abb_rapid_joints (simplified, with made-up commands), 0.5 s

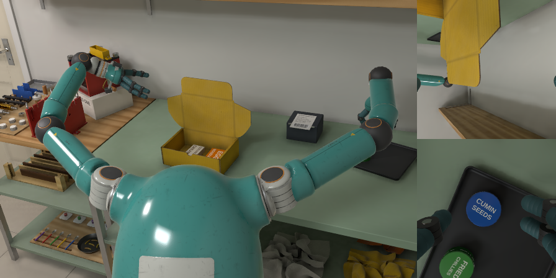R joints 123 93 -85 58 -83 79 -91, 617 -599 95, 34 -12 -93, -12 -99 8, 66, tips 0 -43 146, 12 41 146, -12 41 146. L joints 118 82 -57 66 -35 80 30, 620 240 271, 22 -86 -46, 98 20 9, 126, tips 0 75 145, 12 -74 146, -12 -73 146. Torso joints 328. Base. Camera -953 -219 942, 86 13 -49, 11 -99 -7
T_ROB_R: MoveAbsJ [123.0,93.1,-85.3,58.3,-83.0,78.7,-90.9], v10, fine, tool0;
T_ROB_R: g_MoveTo 66.4;
T_ROB_R: Set_thumb [0.0,-42.6,145.7];
T_ROB_R: Set_index [11.5,40.7,146.5];
T_ROB_R: Set_middle [-11.5,41.0,146.5];
T_ROB_L: MoveAbsJ [117.6,81.8,-57.0,66.2,-35.5,79.5,30.0], v10, fine, tool0;
T_ROB_L: g_MoveTo 126.1;
T_ROB_L: Set_thumb [0.0,75.4,145.3];
T_ROB_L: Set_index [11.5,-74.0,146.4];
T_ROB_L: Set_middle [-11.5,-73.4,146.5];
Set_torso [328.5];
Set_base [0.0,0.0,0.0];

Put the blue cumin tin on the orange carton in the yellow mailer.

T_ROB_R: MoveAbsJ [115.5,93.3,-87.4,61.6,-80.4,69.4,-89.2], v150, fine, tool0;
T_ROB_R: g_MoveTo 68.2;
T_ROB_R: Set_thumb [0.0,-43.0,145.5];
T_ROB_R: Set_index [11.5,41.7,146.5];
T_ROB_R: Set_middle [-11.5,41.7,146.5];
T_ROB_L: MoveAbsJ [117.7,81.9,-57.0,66.2,-35.5,79.6,30.1], v10, fine, tool0;
T_ROB_L: Set_thumb [0.0,75.3,145.3];
T_ROB_L: Set_index [11.5,-74.3,146.1];
T_ROB_L: Set_middle [-11.5,-73.8,146.3];
Set_base [0.0,-0.2,0.0];
